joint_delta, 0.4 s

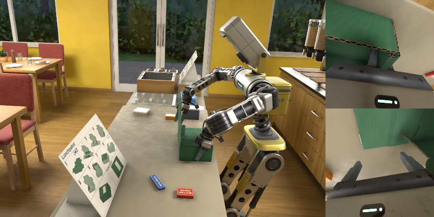R joints 40 76 -64 117 70 -49 32, 404 -280 61, 33 29 -90, -20 95 23, 110. L joints 79 35 -119 129 39 -74 107, 326 114 23, 33 -1 -94, 1 100 -1, 14. Torso joints 417. Base. Camera 540 1403 762, -2 -94 -34, -100 1 3

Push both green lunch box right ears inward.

R503449497523426395691500 L491497493493480499508500 B500500500
